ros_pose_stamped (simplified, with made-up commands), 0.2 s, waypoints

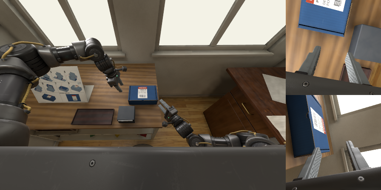R 438 -123 941, 85 53 -9, 10 0 99, 50. L 539 155 996, -1 -24 -97, -100 0 0, 50. Base. Head 0 56. Camera 121 1 1517, 56 0 -83, 0 -100 0
right_pose: {position: {x: 0.4378, y: -0.1227, z: 0.9410}, orientation: {x: 0.376, y: 0.635, z: 0.598, w: 0.312}}
right_gripper: {position: 0.0502}
left_pose: {position: {x: 0.5391, y: 0.1551, z: 0.9961}, orientation: {x: 0.701, y: -0.703, z: 0.085, w: 0.089}}
left_gripper: {position: 0.0500}
base: {forward: 0.0000, left: 0.0000, turn_left: 0.000}
head: {pan: 0.002, tilt: 0.976}

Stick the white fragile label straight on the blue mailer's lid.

right_pose: {position: {x: 0.4384, y: -0.1237, z: 0.9409}, orientation: {x: 0.376, y: 0.635, z: 0.598, w: 0.311}}
left_pose: {position: {x: 0.5393, y: 0.1559, z: 0.9960}, orientation: {x: 0.700, y: -0.703, z: 0.085, w: 0.089}}
base: {forward: 0.0005, left: 0.0000, turn_left: -0.001}
head: {pan: -0.008, tilt: 0.974}
